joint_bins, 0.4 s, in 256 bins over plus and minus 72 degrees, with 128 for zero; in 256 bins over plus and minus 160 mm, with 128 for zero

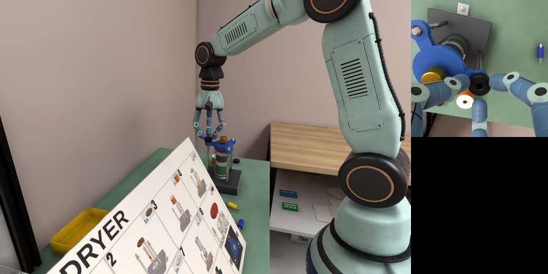R joints 26 7 101 5 63 -11, 388 -186 183, 0 0 -100, 96 -29 0, 26, tips 0 -21 147, 18 10 147, -18 10 147. Torso joints 223. Base. Camera 203 543 448, 24 -91 -35, -96 -27 3

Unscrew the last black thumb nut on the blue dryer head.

128 128 128 128 128 219 36 128 130 127 124 126 126 131 126 126 128 128 128 128
